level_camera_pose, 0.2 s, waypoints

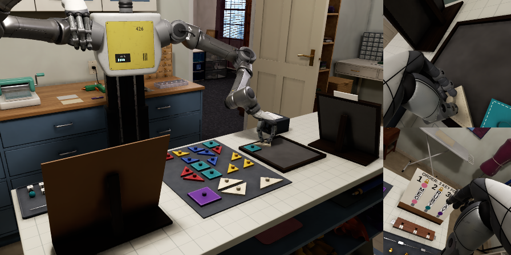R -337 105 1021, 0 100 0, 39 0 -92, 104, tips 9 -10 133, 25 112 135, 7 113 135, -11 113 131. L 348 571 1350, 0 100 0, -100 0 2, 10, tips 16 -35 135, 26 -61 136, 6 -62 135, -11 -47 60. Base. Camera 1423, 0 35 94, 100 0 0
R416526505500600500539500408104t500500500i500500500m500500500r500500500 L587643588500600500400500502010t500500500i500500500m500500500r500500500 B500500500

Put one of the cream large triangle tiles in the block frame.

L587642588500600500400500503026t499507500i499487499m500491500r500501506
